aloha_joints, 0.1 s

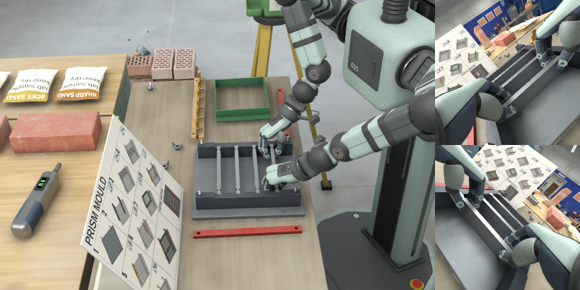R joints 129 -14 50 125 54 27 59, 417 18 41, 9 23 -97, 98 -19 5, 4, tips 12 32 104, 17 50 105, 3 47 106, -11 45 102. L joints 125 44 27 121 4 8 -51, 465 128 41, -7 -30 -95, -88 48 -8, 4, tips 10 -31 104, 17 -48 105, 4 -47 105, -11 -44 102. Torso joints 720. Base. Camera 996 1095 1065, -28 -73 -63, -92 40 -5
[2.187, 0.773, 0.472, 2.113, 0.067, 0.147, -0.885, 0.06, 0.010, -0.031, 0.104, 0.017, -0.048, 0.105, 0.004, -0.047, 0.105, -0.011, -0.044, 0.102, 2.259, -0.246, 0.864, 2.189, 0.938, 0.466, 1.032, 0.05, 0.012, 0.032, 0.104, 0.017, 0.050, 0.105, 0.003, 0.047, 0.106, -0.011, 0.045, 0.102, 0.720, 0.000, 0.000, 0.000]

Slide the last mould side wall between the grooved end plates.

[2.178, 0.773, 0.468, 2.108, 0.070, 0.146, -0.881, 0.00, 0.008, -0.045, 0.099, 0.016, -0.041, 0.103, 0.004, -0.043, 0.104, -0.010, -0.040, 0.100, 2.254, -0.247, 0.863, 2.186, 0.934, 0.466, 1.029, 0.00, 0.010, 0.044, 0.100, 0.017, 0.042, 0.103, 0.004, 0.042, 0.104, -0.010, 0.043, 0.101, 0.720, 0.000, 0.000, 0.000]
